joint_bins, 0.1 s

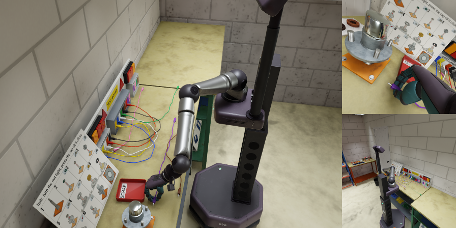R joints -53 81 52 52 82 -68 -72, 342 651 899, -1 10 -99, 99 11 0, 7, tips 15 35 124, 24 58 125, 7 57 125, -10 43 56, -22 42 51. Torso joints 768. Base. Camera 63 1468 2070, 19 -76 -62, -97 -24 0

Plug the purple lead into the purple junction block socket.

139 119 131 143 130 125 135 0 128 128 128 128 128 128 128 128 128 128 128 128 128 128 128 128 128 128 128
